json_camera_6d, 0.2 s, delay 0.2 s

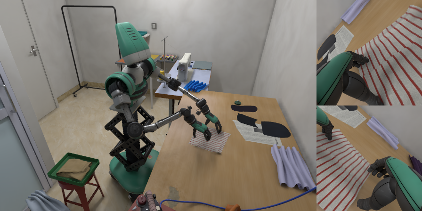R 289 210 1307, 9 87 49, 96 6 -28, 71, tips 15 4 125, 21 89 126, 4 89 126, -12 90 121, -27 89 109. L 404 184 1488, 2 87 50, -85 -24 46, 96, tips 15 13 123, 21 -106 124, 4 -109 125, -13 -107 122, -29 -105 102. Base. Camera 1731, -1 -86 -51
{"right": {"position": [0.289, 0.210, 1.307], "rotation": [0.268, -0.498, 0.825, 0.959, 0.060, -0.276], "gripper": 0.071, "thumb": [0.015, 0.004, 0.125], "index": [0.021, 0.089, 0.126], "middle": [0.004, 0.089, 0.126], "ring": [-0.012, 0.090, 0.121], "little": [-0.027, 0.089, 0.109]}, "left": {"position": [0.404, 0.184, 1.488], "rotation": [-0.524, 0.433, -0.734, -0.852, -0.245, 0.464], "gripper": 0.096, "thumb": [0.015, 0.013, 0.123], "index": [0.021, -0.106, 0.124], "middle": [0.004, -0.109, 0.125], "ring": [-0.013, -0.107, 0.122], "little": [-0.029, -0.105, 0.102]}, "base": [0.000, 0.000, 0.000]}

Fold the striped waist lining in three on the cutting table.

{"right": {"position": [0.291, 0.211, 1.306], "rotation": [0.268, -0.498, 0.825, 0.959, 0.060, -0.275], "gripper": 0.063, "thumb": [0.015, 0.009, 0.125], "index": [0.021, 0.084, 0.126], "middle": [0.004, 0.083, 0.126], "ring": [-0.012, 0.083, 0.121], "little": [-0.027, 0.084, 0.109]}, "left": {"position": [0.405, 0.182, 1.488], "rotation": [-0.524, 0.433, -0.734, -0.852, -0.247, 0.462], "gripper": 0.089, "thumb": [0.015, 0.002, 0.125], "index": [0.021, -0.099, 0.125], "middle": [0.004, -0.097, 0.126], "ring": [-0.013, -0.100, 0.122], "little": [-0.028, -0.100, 0.105]}, "base": [0.000, 0.000, 0.000]}
